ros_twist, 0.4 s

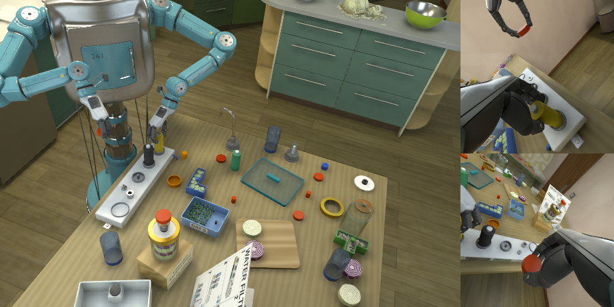R 413 -98 234, 0 0 -100, 99 17 0, 34, tips 15 18 125, 21 68 125, 4 67 125. L 383 110 123, -1 -3 -100, -58 81 -1, 31, tips 2 -23 123, 25 -66 125, 2 -70 125. Base. Camera 1503 -185 1146, -63 36 -69, 42 90 9

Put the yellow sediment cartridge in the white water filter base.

right_twist: {linear: {x: 0.000, y: 0.000, z: 0.000}, angular: {x: 0.00, y: 0.00, z: 0.00}}
right_gripper: {position: 0.020}
right_thumb: {thumb_x: 0.000, thumb_y: 0.000, thumb_z: 0.000}
right_index: {index_x: 0.000, index_y: 0.000, index_z: 0.000}
right_middle: {middle_x: 0.000, middle_y: 0.000, middle_z: 0.000}
left_twist: {linear: {x: -0.001, y: 0.001, z: 0.036}, angular: {x: 0.00, y: 0.00, z: 0.00}}
left_gripper: {position: 0.055}
left_thumb: {thumb_x: 0.022, thumb_y: 0.026, thumb_z: 0.003}
left_index: {index_x: -0.006, index_y: -0.046, index_z: -0.002}
left_middle: {middle_x: 0.002, middle_y: -0.030, middle_z: -0.002}
cmd_vel: {linear: {x: 0.000, y: 0.000}, angular: {z: 0.000}}
